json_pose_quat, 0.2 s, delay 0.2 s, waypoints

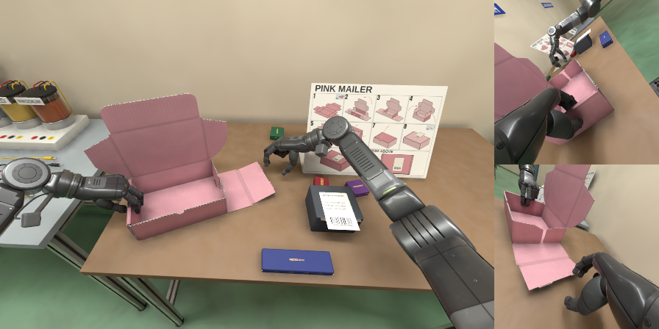R 590 -97 52, -7 31 -95, 48 84 24, 47, tips 15 16 124, 23 78 125, 6 78 125, -10 40 66, -21 39 59. L 423 320 50, 8 -18 -98, -31 93 -20, 3, tips 16 -43 123, 25 -62 125, 5 -62 124, -10 -44 57, -22 -41 51. Base. Head 0 42. Camera 88 0 543, 72 0 -69, 0 -100 0
{"right": {"position": [0.590, -0.097, 0.052], "rotation": [0.071, -0.240, -0.958, -0.143], "gripper": 0.047, "thumb": [0.015, 0.016, 0.124], "index": [0.023, 0.078, 0.125], "middle": [0.006, 0.078, 0.125], "ring": [-0.010, 0.040, 0.066], "little": [-0.021, 0.039, 0.059]}, "left": {"position": [0.423, 0.320, 0.050], "rotation": [0.026, -0.163, 0.981, -0.098], "gripper": 0.003, "thumb": [0.016, -0.043, 0.123], "index": [0.025, -0.062, 0.125], "middle": [0.005, -0.062, 0.124], "ring": [-0.010, -0.044, 0.057], "little": [-0.022, -0.041, 0.051]}, "base": [0.000, 0.000, 0.000], "head": [-0.001, 0.734]}

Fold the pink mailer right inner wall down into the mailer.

{"right": {"position": [0.594, -0.107, 0.048], "rotation": [0.089, -0.283, -0.948, -0.117], "middle": [0.007, 0.078, 0.125]}, "left": {"position": [0.420, 0.320, 0.039], "rotation": [0.016, -0.165, 0.981, -0.098], "gripper": 0.000, "thumb": [0.020, -0.075, 0.104], "index": [0.021, -0.043, 0.117], "middle": [0.005, -0.046, 0.116], "ring": [-0.010, -0.042, 0.057], "little": [-0.021, -0.040, 0.052]}, "base": [0.000, 0.000, 0.001]}
